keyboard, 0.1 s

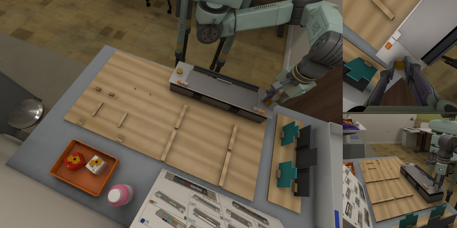R 395 514 303, -1 100 0, -34 0 94, 24. Base. Camera 624, 3 90 42, 100 -4 0

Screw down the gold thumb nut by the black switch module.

> e12 x3
